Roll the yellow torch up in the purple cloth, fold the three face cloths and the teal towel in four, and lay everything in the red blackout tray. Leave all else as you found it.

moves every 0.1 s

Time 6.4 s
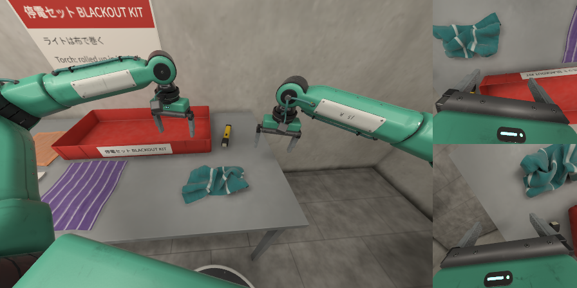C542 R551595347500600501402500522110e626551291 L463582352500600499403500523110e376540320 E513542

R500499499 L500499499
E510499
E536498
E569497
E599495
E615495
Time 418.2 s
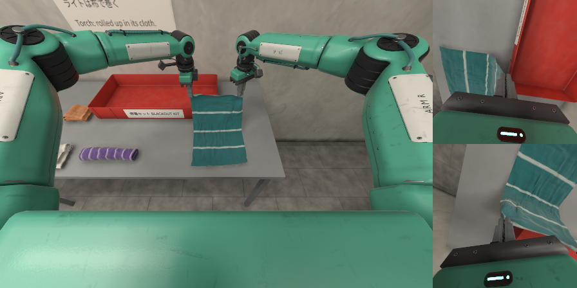C556 R527609396499600500419500441003e590540327 L469610394500600500500500600002e405537327 E500555

hold
hold
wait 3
R500498492500499499500 L500498492
R500497485500498499500 L501497484
R501496476500496500500 L501496476
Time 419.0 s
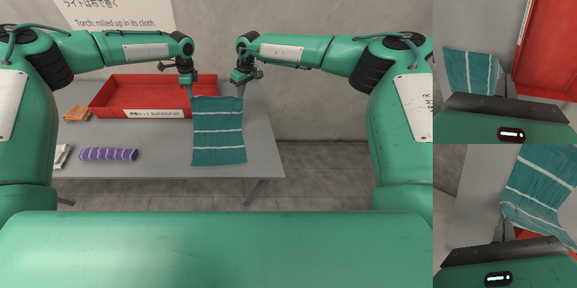C556 R527609392500600500421500439003e592539326 L469610390500600500500500600002e403536326 E500555

R501496471500495501500 L502496470e488493494
R501499469500494500500 L501499468e487493493
R501504470500494500500 L501502469500500500500e488496494
R501510472501494500500 L501507470501500500500e489499495
R501513474502494500500 L501511471502500500500
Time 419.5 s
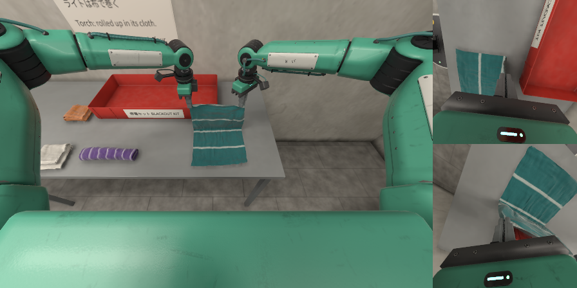C556 R528611378500600502428501431003e601538323 L469611374500600502500498600002e396532322 E500555

R501516474503494500500e510503496 L501515473502500500500
R501517475503495499500e509502496 L501517475503499500500
R501518476503495499500e508505497 L501519476503499500500
R501518477503495500500e508506497 L501519476503500500500
R501519477503494500500 L502519476503500500500
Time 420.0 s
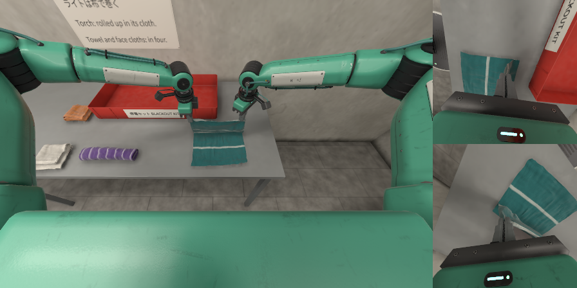C556 R528621366500600508435506424003e607539320 L470621362500600507499493600002e391534320 E500555

R501518477503494500500 L501519476503500500500
R501518477503495500500 L501519476503499500500
R501519477503495499500 L501519476503499500500
R501519477503495499500 L501519477503500500500e499506501
R501519477503495499500 L501520477504500500500e501506502
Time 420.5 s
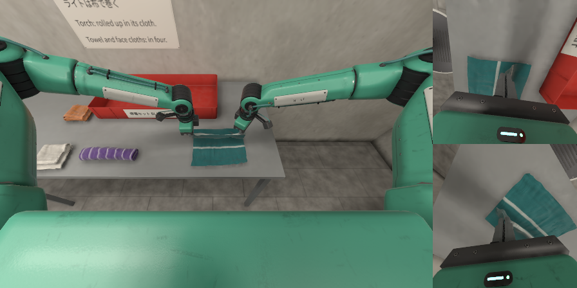C556 R529631354500599514443511419003e611543319 L470632350500599513498487599002e389537320 E500555

R501519478503496500500 L502520477504500500500e503508503
R501520478503496499500 L501520477504500500500
R501519478504496499500 L501520478504499500500
R500519478504496499500 L501520478504499500500
R501520478504496499500 L501521478504500500500
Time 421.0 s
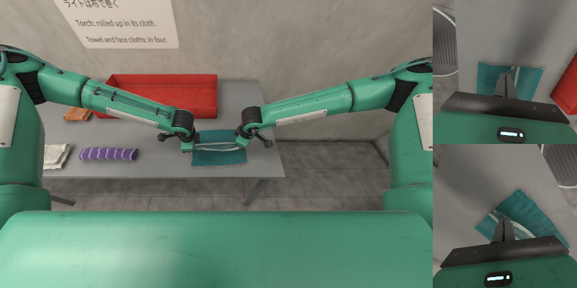C556 R529642343500598520449517416003e612548319 L471643338500598520497480598002e390542321 E500555

R501519479504496499500 L501520478504500500500
R501518480503496500500 L501519480503499500500
R500516482503496500500 L501517482503499500500
R501512485502497499500 L500513485
R500508490502498499500 L500508489502500500500
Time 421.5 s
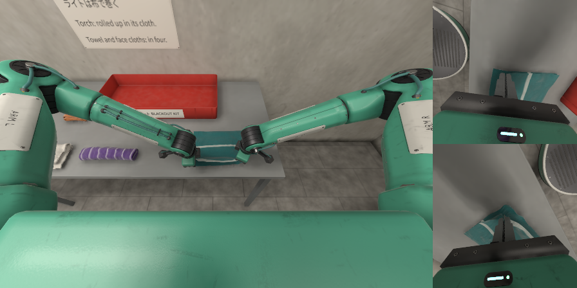C556 R529650335500597525454522414003e612554319 L471651330500597525496475597002e391551323 E500555

R500504494 L500504494
Le502500501
hold
hold
hold
L500499499
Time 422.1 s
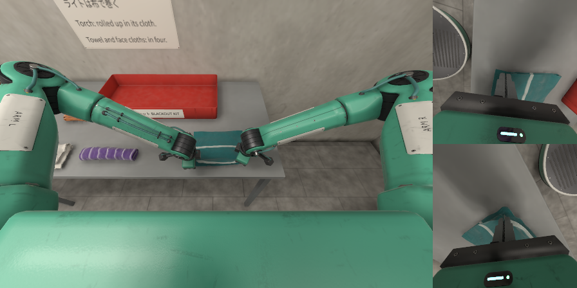C556 R529652334500597526455523414003e611555319 L471652329500597526496474597002e392552323 E500555

R500499499500500500540 L500499499500500500540
R500499499500500500540 L500499499500500500540
R500498499500500500539 L500498499501500500540
R500497500 L500497499501500500533
R500496500 L500496499500500500500
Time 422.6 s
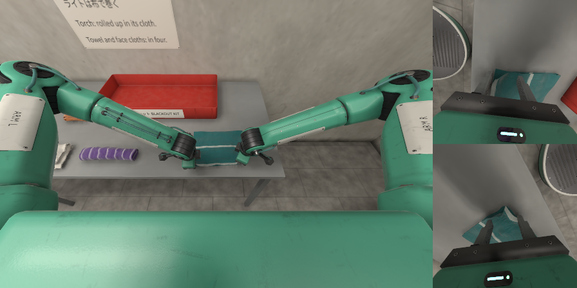C556 R529651334500597526455523414056e612555319 L471652329500596526496474596056e392552323 E500555

R500496499 L500496499
L500497499
R500498499
hold
hold
hold
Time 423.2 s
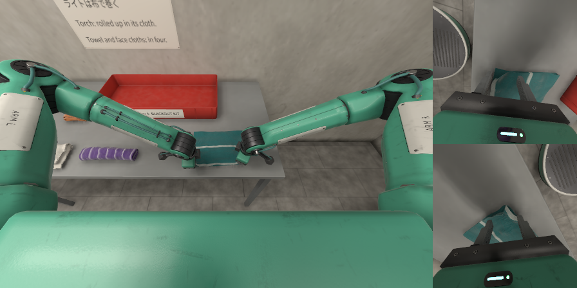C556 R529650334500597526455523414056e612554319 L471651329500597526496474597056e392551323 E500555

R497490500499503501495 L500493499499497499495
R494481502497507502500 L500486499498493498500
R490475506495512502500 L499481498497488497495
R486476511494515502495e491488505 L499481498497485497500
R482481516494516502500e484491508 L499485499497484497495e494495497
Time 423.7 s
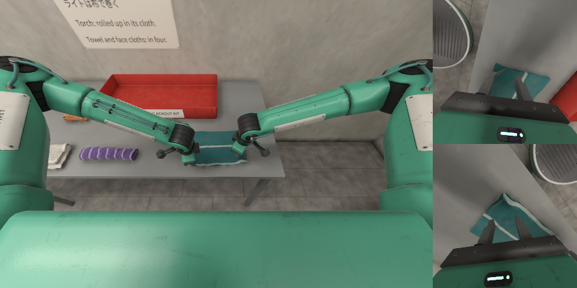C556 R525640338500598518439515422046e610549320 L471643328499598522478479595041e389548322 E500555

R480488520495517502495 L500490498497484497500e496498498
R479493522496517502500 L500493498497484497500e498498499
R479495523496517502497 L500495498498484497500e498501499
R479495524496517502500 L500496498498484497500
R479496523496517501500 L500497498498484497500
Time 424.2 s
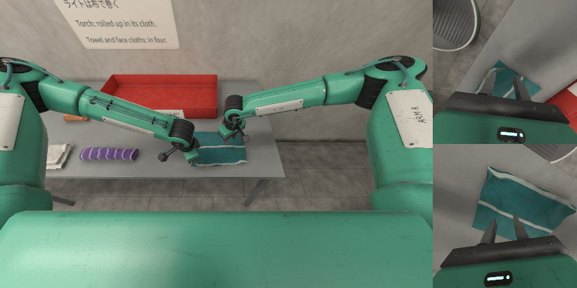C556 R515638349501599510419507441038e599550325 L471641328499598517453484587041e387548321 E500555

R478495523496517501500 L501497498498484497500
R478495522496518502500 L501498498499484497500
R478495522497518502500 L501498498498484497500
R479495522497517501500 L501498498498484498500
R478496520497517501500 L501499498498483498500
